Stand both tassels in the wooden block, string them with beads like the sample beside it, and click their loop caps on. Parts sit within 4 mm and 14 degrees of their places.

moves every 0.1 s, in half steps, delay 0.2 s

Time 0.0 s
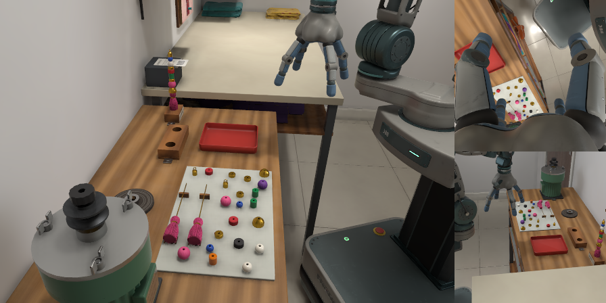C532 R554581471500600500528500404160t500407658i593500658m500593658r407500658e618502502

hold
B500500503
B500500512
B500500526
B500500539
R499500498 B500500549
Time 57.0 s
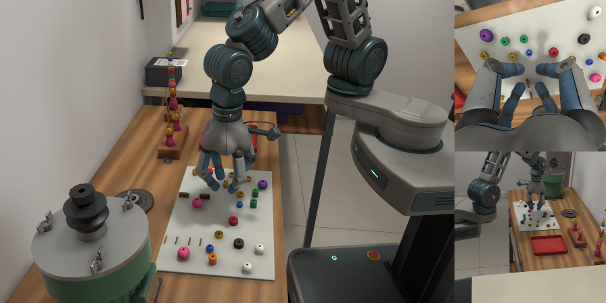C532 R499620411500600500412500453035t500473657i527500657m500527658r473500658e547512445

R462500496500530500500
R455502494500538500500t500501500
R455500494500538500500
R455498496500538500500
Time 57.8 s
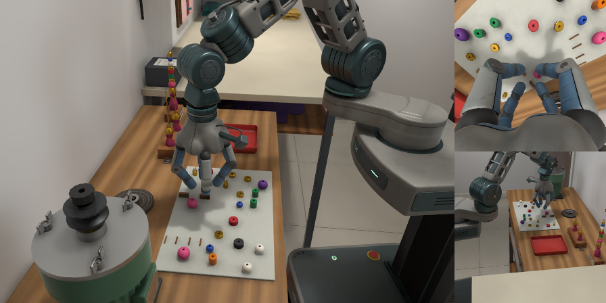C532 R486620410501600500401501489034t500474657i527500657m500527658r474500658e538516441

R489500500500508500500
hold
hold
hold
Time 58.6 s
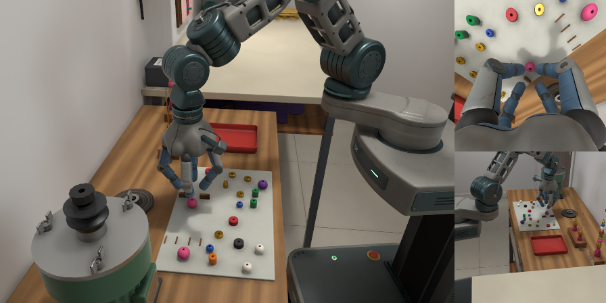C532 R480622409500600500400500504034t500474657i527500657m500527658r474500658e534519439

R500530500
R500520500
hold
hold
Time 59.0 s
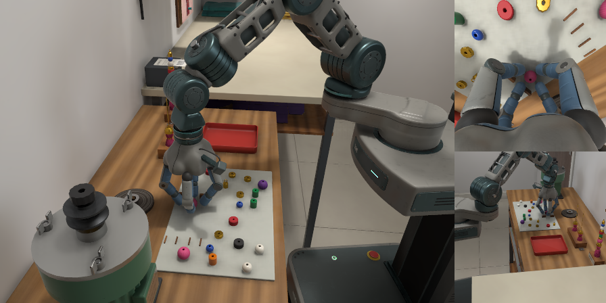C532 R480633409500600500400500504034t500474657i527500657m500527658r474500658e530524437

R500500500
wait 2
Rt500505500i496500500m500495500r505500500
hold
Rt500505500i496500500m500495500r506500500
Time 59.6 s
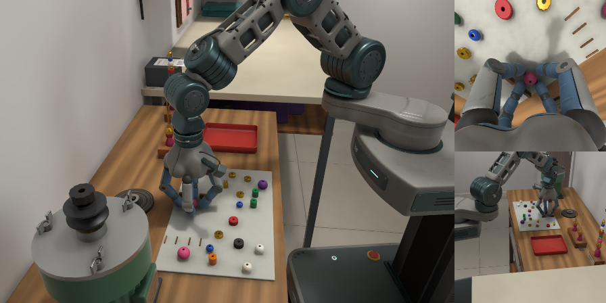C532 R480634409500600500400500504034t500474657i527500657m500527658r474500658e530525437

Rt500505500i495500500m500495500r506500500
Rt500505500m500495500r506500500
Rt500505500i495500500m500494500r506500500
Rt500502499i497500499m500496498r504500498
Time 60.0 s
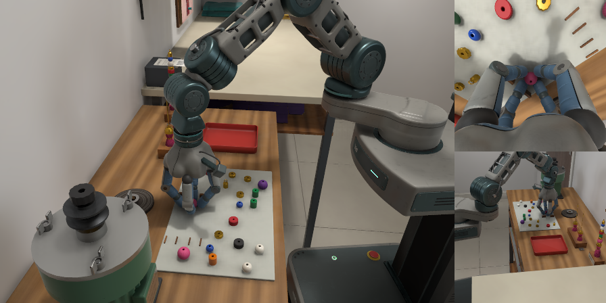C532 R480634409500600500400500504022t500481658i521500657m500521658r480500658e530525437

Rt500503498i495500498m500494497r505500497
hold
hold
R500494500
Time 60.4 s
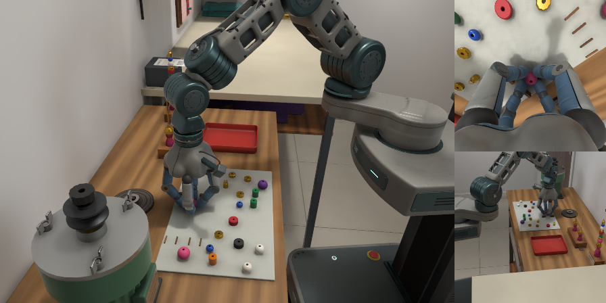C532 R480634409500600500400500504020t500482658i520500658m500520658r482500658e530525437

R500482500
R499466509500498500500
R496450523500496500500
R490436540500490500500
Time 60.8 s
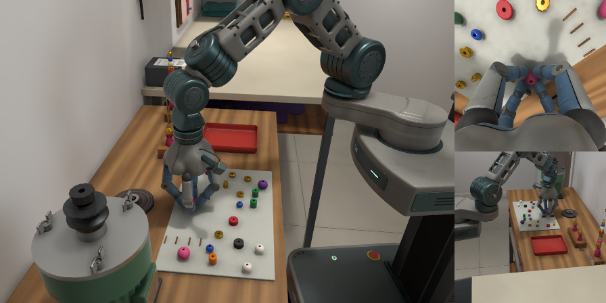C532 R480631409500600500400500503020t500482658i520500658m500520658r482500658e530524438

R487430559500482500500
R484430573500478500500
R482432580500476500500
R483436582500476500500
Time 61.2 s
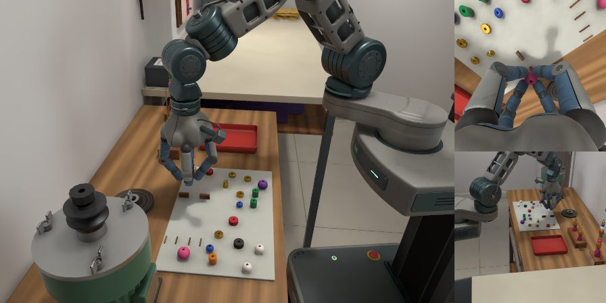C532 R478618419500600500400500494020t500482658i520500658m500520658r482500658e535518444

R481440583502476499500
R480442585501476497500
R480444585501474497500
R482446589500474500500
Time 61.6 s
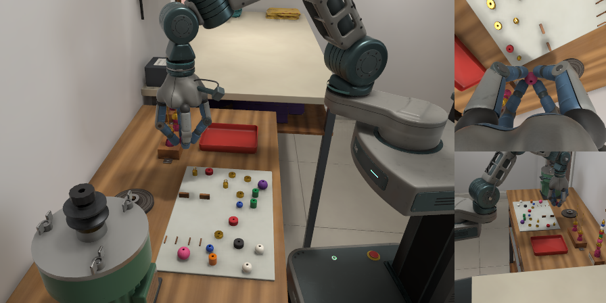C532 R474605436500600500403500477020t500482658i520500658m500520658r482500658e539514454

R482446589500476500500
R480448590500476500500e499508541
R480454590502476499500
R481458594502476499500
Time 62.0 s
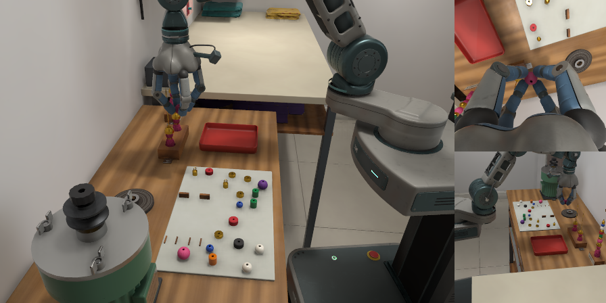C532 R470593455500600500409500459020t500482658i520500658m500520658r482500658e540513463

R479460594500476500500
R479468594500476500500
R479478594500476500500
R482492580501482502500
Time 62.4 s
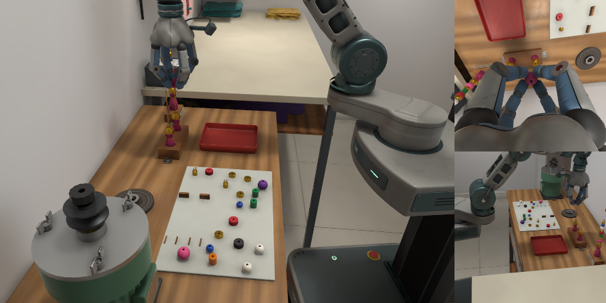C532 R466584474500600500417500444020t500482658i520500658m500520658r482500658e538516470

R486504562
R491508538
R496506517
hold
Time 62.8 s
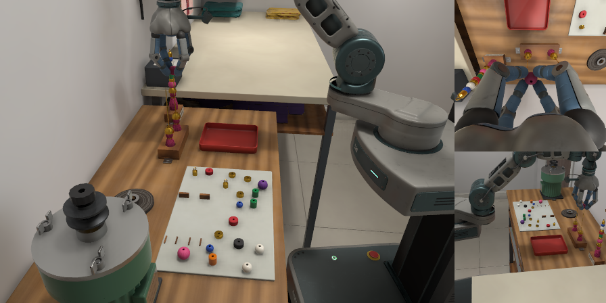C532 R462583490500600500424500436020t500482658i520500658m500520658r482500658e534520477

hold
hold
R498504501
R498508501
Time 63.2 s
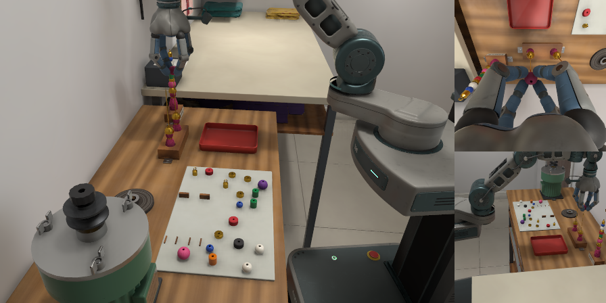C532 R462583491500600500423500436020t500482658i520500658m500520658r482500658e533521478

R498512501
R500514500
R500514500
R500516500
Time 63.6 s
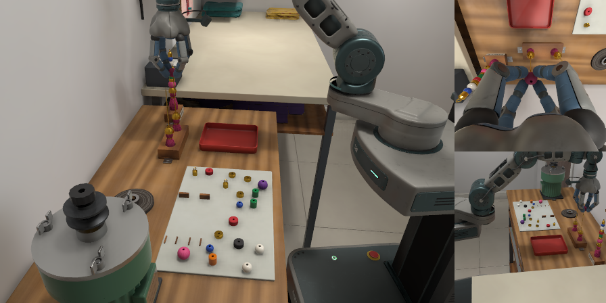C532 R462585491500600500423500436020t500482658i520500658m500520658r482500658e533521478

R500524500
R500532500t500502499i495500497r504500498
R500546500
R500558500
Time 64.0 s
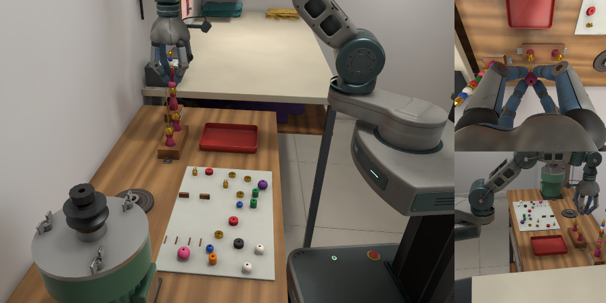C532 R462590491500600500423500436020t500482658i520500658m500520658r482500658e533521478

R500566500
R500566500e493520509
R500556500
R502540499500500500500
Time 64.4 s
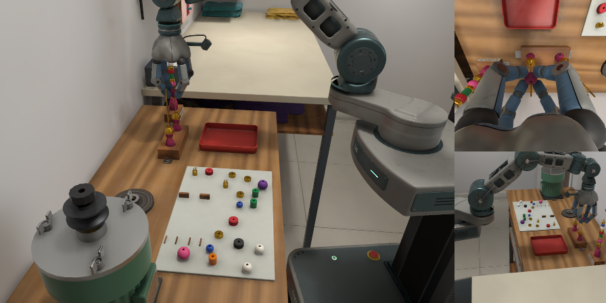C532 R462602491500600500423500436020t500481658i520500657m500520658r481500658e532523479

R499520498
R500508500
hold
hold
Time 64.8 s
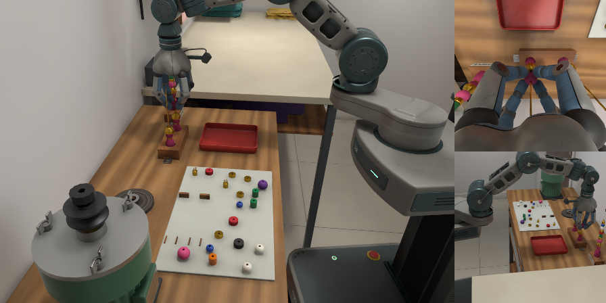C532 R462609491500600500423500436020t500481658i520500657m500520658r481500658e531526480

hold
Rt500501499i498500499m500497499r502500499
Rt500499500i500500501m500499500r499500500
Rt500498500i502500500m500502500r498500500
Rt500496500i504500500m500504500r496500500
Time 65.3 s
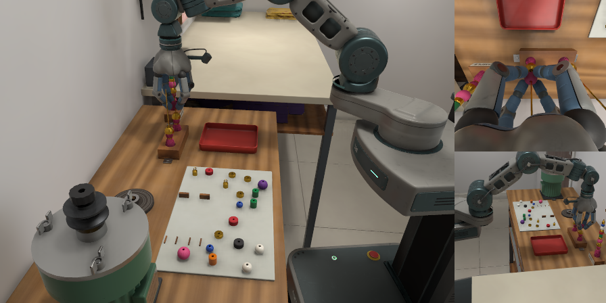C532 R462609491500600500423500436021t500481657i521500657m500520658r481500658e531526480

Rt500493500i507500500m500507500r493500500
Ri504500500m500505500
Rt500497500
hold
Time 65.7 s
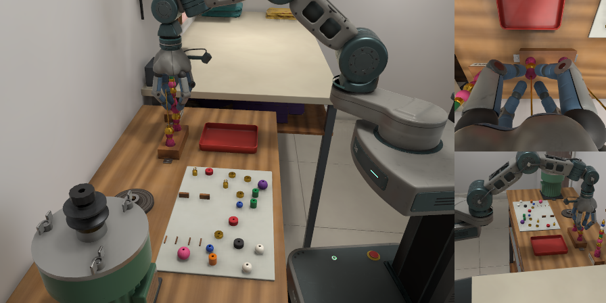C532 R462609491500600500423500436031t500475658i526500657m500525658r476500658e531526480

R500486500
R500464500m500500499
R500436500500504500500
R499414498500508500500
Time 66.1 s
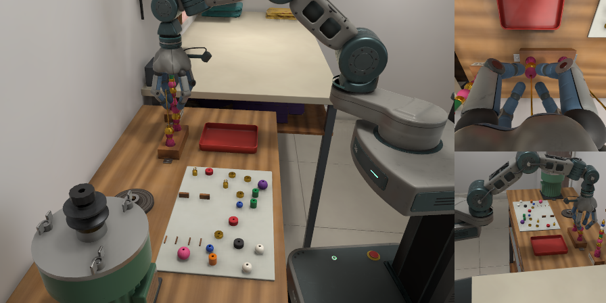C532 R462607491500600500423500436034t500474658i526500657m500527658r473500658e531526480

R502404488500510500500
R503404471500510500500
R508428443500510500500
R511464414499510498500
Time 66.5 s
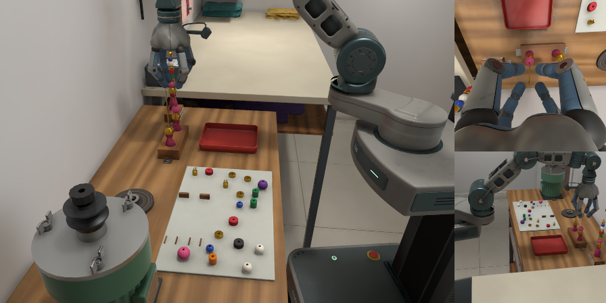C532 R462590490500600500420500440034t500474658i526500657m500527657r473500658e533522478

R515496397501510497500
R515512391502510499500e517486457
R516522393500510500500
R515528397497512499500
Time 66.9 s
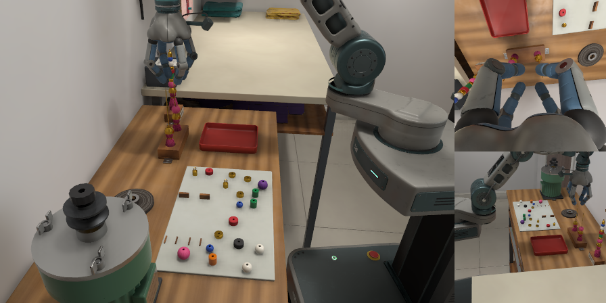C532 R464583472500600501416500446034t500474658i526500657m500527657r473500658e536516470

R514534395497510499500
R514534395500510500500
R515534397500510500500
R513538398500510500500
